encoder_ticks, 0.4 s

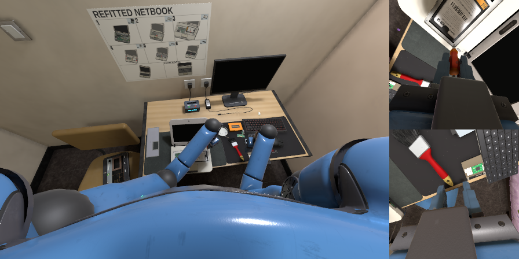R joints 28 -5 115 0 -110 -18, 358 -364 855, -1 1 -100, -18 -98 -1, 32. L joints -45 19 86 0 -105 167, 409 -116 860, 0 0 -100, 85 53 0, 20. Torso joints 705. Base. Head -5 60. Camera 96 -5 1614, 49 -4 -87, -8 -100 0
2369,1991,3356,2050,791,1849,32,1535,2261,3028,2049,853,3951,20,705,0,0,2048,1995,2733

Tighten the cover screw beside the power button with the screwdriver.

2369,1992,3355,2050,791,1849,32,1535,2261,3017,2049,864,3942,0,705,0,0,2048,1995,2733
